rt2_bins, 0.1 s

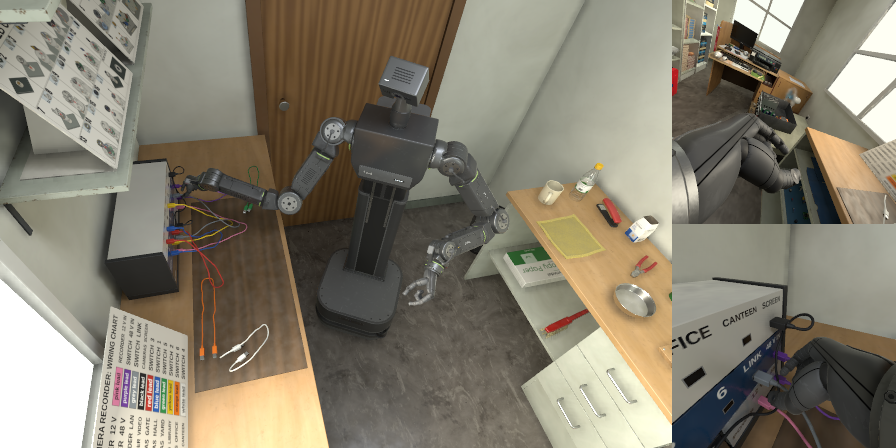R 278 -763 137, 37 -50 -79, -79 -61 2, 13, tips 13 24 105, 12 62 106, 5 37 62, -8 34 55, -18 33 50. L 501 180 202, 56 -74 -37, -76 -64 11, 13, tips 13 -21 104, 13 -57 105, 5 -36 63, -8 -34 55, -18 -33 50. Base. Camera 1190 46 1282, -64 -12 -76, -28 96 8

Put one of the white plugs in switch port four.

0 124 136 138 128 128 128 223 128 128 128 128 128 128 128 128 128 128 128 128 128 128 128 128 128 128 128 128 128 213 128 128 128 128 128 128 128 128 128 128 128 128 128 128 128 128 128 128
